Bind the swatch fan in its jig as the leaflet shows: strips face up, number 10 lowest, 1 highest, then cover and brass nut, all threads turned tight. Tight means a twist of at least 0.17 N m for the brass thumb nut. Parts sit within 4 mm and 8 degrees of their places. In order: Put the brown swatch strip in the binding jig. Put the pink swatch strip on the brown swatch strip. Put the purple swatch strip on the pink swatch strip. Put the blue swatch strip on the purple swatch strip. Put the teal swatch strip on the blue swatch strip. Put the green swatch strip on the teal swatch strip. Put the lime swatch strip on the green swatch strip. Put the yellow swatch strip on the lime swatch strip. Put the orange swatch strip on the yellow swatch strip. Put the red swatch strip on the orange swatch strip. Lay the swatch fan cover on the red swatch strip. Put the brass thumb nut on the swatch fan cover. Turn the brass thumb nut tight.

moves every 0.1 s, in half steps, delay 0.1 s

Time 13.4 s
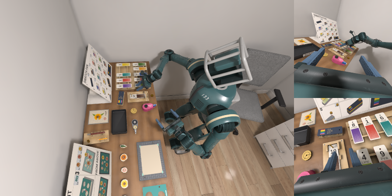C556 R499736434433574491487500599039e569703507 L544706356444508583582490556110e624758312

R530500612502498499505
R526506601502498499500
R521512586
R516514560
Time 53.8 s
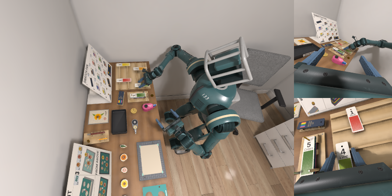C556 R502747449433574492487500599051e582700515 L544706356444508583582490556110e624758312

R500500500500500500482
hold
hold
hold
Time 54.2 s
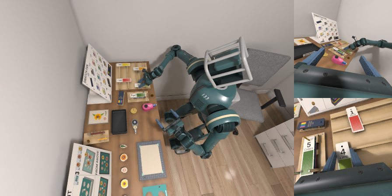C556 R502748449433574492487500599041e582700515 L544706356444508583582490556110e624758312

hold
R500500500500500500491
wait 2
R500490500
R500476500
R499456498
R497442492
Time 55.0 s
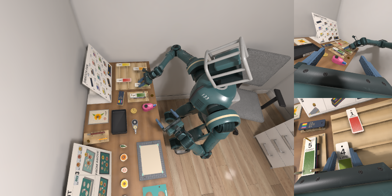C556 R502745449433574491487500599041e582699516 L544706356444508583582490556110e624758312

R490450461
R482468428
R474488405
R473500401
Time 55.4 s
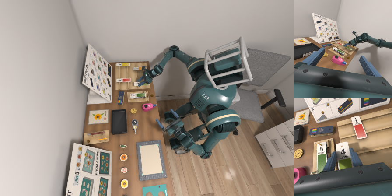C556 R500736441434574491487500599041e575701511 L544706357444508583582490556110e624758312

R479510412e432530431
R483512430
R488512451
R493510469
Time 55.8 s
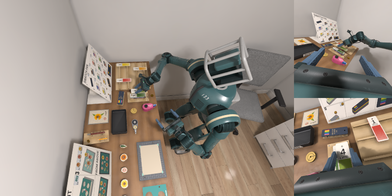C556 R495737423434574492487499599041e560708497 L544706356444508583582490556110e624758312

hold
R499502496
hold
hold
R500502500
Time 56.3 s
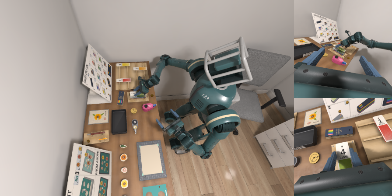C556 R494738419434574492487500599041e557710493 L544706356444508583582490556110e624758312

R498506501
R498512501
R498516501
R499516498
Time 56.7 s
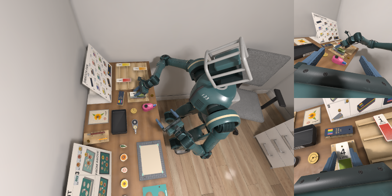C556 R494740419434574492487500599041e558710493 L544706356444508583582490556110e624758312

R500516500
R500516500
R500514500
R500510500
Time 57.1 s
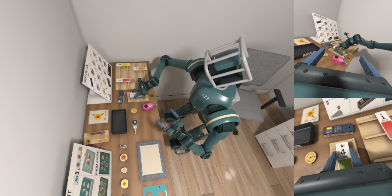C556 R494743419434574492487500599041e558712493 L544706356444508583582490556110e624758312

R500506500
R500504500
hold
hold
R500500500500500500510
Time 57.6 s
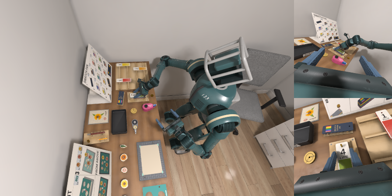C556 R494745419433574492487500599041e559712493 L544706356444508583582490556110e624758312

hold
hold
R500500500
R500494500
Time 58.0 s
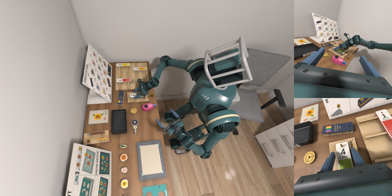C556 R494745419433574491487500599051e559712493 L544706356444508583582490556110e624758312

R500480500
R497464510
R489448529
R480454561
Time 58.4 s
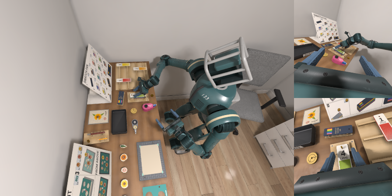C556 R494739420433574491487500599051e558711494 L544706356444508583582490556110e624758312

R468476593
R463496614
R461502621499500503500
R458500619499500504500
